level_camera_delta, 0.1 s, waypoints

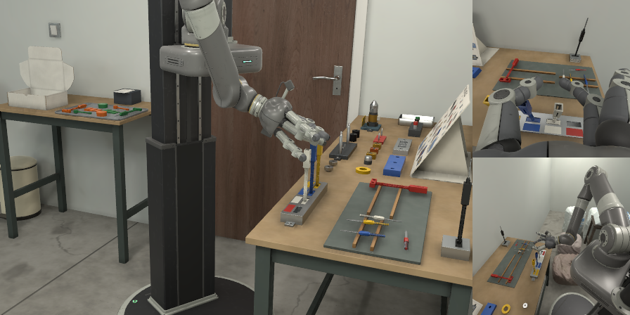R 232 358 1408, 88 39 -28, -31 0 -95, 31, tips 0 -28 175, 30 118 163, 0 26 178, -30 125 157. Base. Camera 556, 0 28 96, 100 -2 0

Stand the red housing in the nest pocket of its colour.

R560499509509496524500t500500500i500503497m500500500r500500500 B501500500
